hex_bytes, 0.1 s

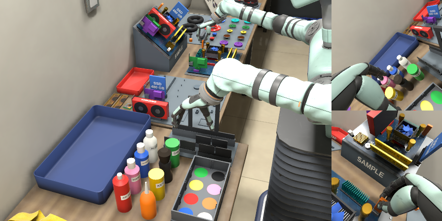R 161 778 1678, -12 95 -30, -96 -3 29, 3, tips 13 32 104, 18 48 105, 3 47 106. L 56 608 771, 6 100 -2, 94 -6 -33, 81, tips 13 10 103, 18 -89 104, 3 -90 105. Base. Camera 841, -2 58 81, 100 4 0

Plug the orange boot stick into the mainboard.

8088047E7800800800FFF800800800800800800800800800800800800800800800000800800800800800800800800800800800800
